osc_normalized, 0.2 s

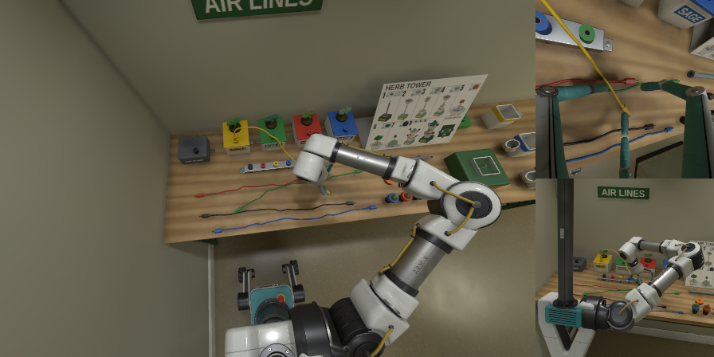R 590 -274 51, 18 -40 -90, -43 -85 30, 66, tips 0 -40 191, 34 20 192, -34 20 192. Base. Camera 315 -14 848, 36 -4 -93, -12 -99 0

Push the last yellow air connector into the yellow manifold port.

[-0.025, -0.017, -0.010, 0.047, 0.025, -0.028, 0.46, 0.000, 0.070, -0.150, -0.062, -0.035, -0.154, 0.065, -0.040, -0.151, 0.000, 0.000, 0.000]
